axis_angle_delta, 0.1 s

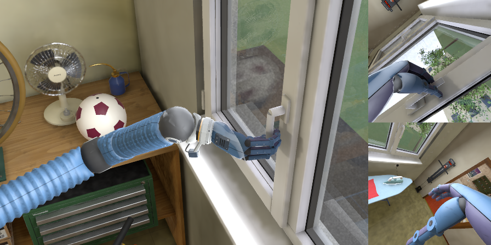R 526 102 1727, 0 0 -100, 100 0 0, 116, tips 15 -27 139, 23 111 142, 6 111 142, -11 111 137. L 571 953 1505, 35 92 -16, -94 35 -2, 10, tips 19 -25 147, 21 -53 141, 5 -48 139, -11 -50 137. Camera 1086 198 2275, -58 53 -62, 70 71 -5

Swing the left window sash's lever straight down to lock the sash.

right position: 0.1 0.2 -0.1; rotation: -0.13 -0.29 0.95 0.1
left position: 0.0 0.4 -0.3; rotation: -0.49 -0.23 0.84 0.6; gripper: 0.0; thumb: -0.1 -0.8 0.0; index: 0.0 -0.3 0.0; middle: 0.0 -0.2 0.0; ring: 0.0 -0.3 0.0
